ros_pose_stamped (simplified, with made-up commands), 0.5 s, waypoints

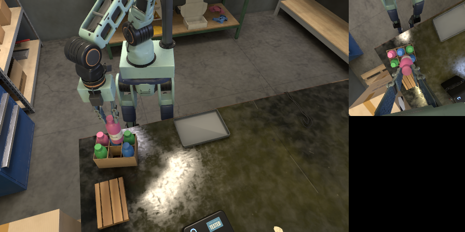R 449 -91 1131, 0 1 -100, -2 100 1, 29. Base. Camera 909 104 1747, -60 5 -80, 6 100 2
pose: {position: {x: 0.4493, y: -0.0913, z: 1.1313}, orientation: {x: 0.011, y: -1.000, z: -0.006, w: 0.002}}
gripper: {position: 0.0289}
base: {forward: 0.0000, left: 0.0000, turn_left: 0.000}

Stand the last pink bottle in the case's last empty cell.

pose: {position: {x: 0.4631, y: -0.1219, z: 1.1237}, orientation: {x: 0.011, y: -1.000, z: -0.002, w: -0.001}}
gripper: {position: 0.0000}
base: {forward: 0.0001, left: -0.0002, turn_left: 0.000}
